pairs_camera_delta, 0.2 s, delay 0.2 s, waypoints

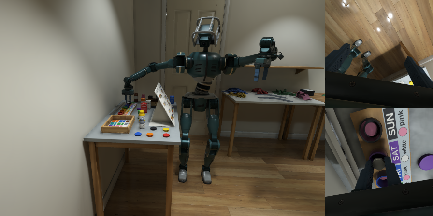R -330 -59 1734, -2 96 28, 100 4 -4, 24. L 602 -180 1099, -1 96 29, -76 18 -63, 110. Base. Camera 1299, 2 -96 -29

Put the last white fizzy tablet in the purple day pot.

R: position x=-1 y=+1 z=+1 rotation rx=-0.1 ry=+0.0 rz=+0.0 grip=-3 | L: position x=+0 y=+0 z=+0 rotation rx=+0.1 ry=-0.6 rz=+0.0 | base forward=+0 left=+0 turn_left=+0.0
